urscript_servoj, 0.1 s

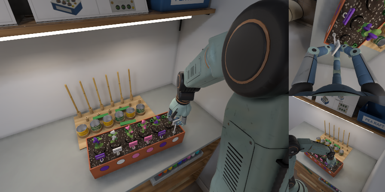R joints 27 9 122 4 37 -25, 370 -186 1047, 12 -5 -99, 99 -9 12, 2, tips 0 -15 146, 7 3 146, -5 3 147. Torso joints 311. Base. Camera 44 170 1574, 68 -37 -63, -48 -88 0
servoj([0.4715, 0.1493, 2.1317, 0.0781, 0.6527, -0.4320])
rq_move(251)
set_thumb([0.000, -0.015, 0.146])
set_index([0.007, 0.003, 0.146])
set_middle([-0.005, 0.003, 0.147])
set_torso([0.311])
set_base([0.000, 0.000, 0.0000])

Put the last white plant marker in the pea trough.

servoj([0.4690, 0.1973, 2.1587, 0.0865, 0.5773, -0.4405])
rq_move(255)
set_thumb([0.000, -0.006, 0.142])
set_index([-0.004, -0.002, 0.139])
set_middle([0.007, -0.004, 0.139])
